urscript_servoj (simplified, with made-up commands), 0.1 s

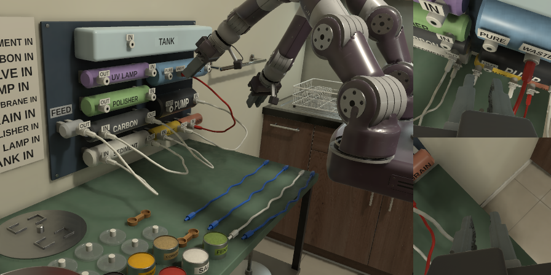R joints -8 24 13 118 75 -28 -38, 505 -227 1072, 53 -38 -76, -57 -82 1, 21. L joints -27 43 -9 85 133 -36 -110, 631 1 1186, 65 15 -75, 18 -98 -5, 21. Torso joints 805. Base. Camera -69 1041 1398, 49 -81 -32, -85 -53 6
right: servoj([-0.1424, 0.4270, 0.2350, 2.0665, 1.3059, -0.4858, -0.6588])
right: rq_move(198)
left: servoj([-0.4782, 0.7520, -0.1561, 1.4893, 2.3159, -0.6287, -1.9239])
left: rq_move(199)
set_torso([0.805])
set_base([0.000, 0.000, 0.0000])

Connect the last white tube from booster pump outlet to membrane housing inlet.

right: servoj([-0.1820, 0.4633, 0.2167, 2.1357, 1.3167, -0.5579, -0.5156])
left: servoj([-0.4576, 0.6794, -0.1015, 1.6382, 2.1685, -0.6442, -1.6244])
set_torso([0.804])
